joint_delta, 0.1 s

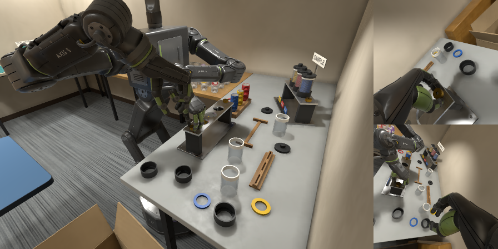R joints 130 81 -110 97 124 -82 -43, 403 -372 363, -1 0 -100, 46 89 0, 18, tips 15 30 124, 24 63 125, 6 63 125, -10 40 66, -21 39 60. L joints 68 -6 -93 117 33 -108 98, 292 -134 147, 0 1 -100, -97 25 0, 24, tips 15 -27 125, 24 -66 126, 6 -67 126, -10 -41 66, -22 -39 59. Torso joints 463. Base. Camera 683 -686 573, -52 68 -53, 81 58 -6

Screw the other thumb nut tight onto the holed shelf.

R500500500500500500500499t500500500i500500500m500500500r500500500l500500500 L500500500500500500500482t503466486i497518494m499518492r500500497l501500498 B500500500
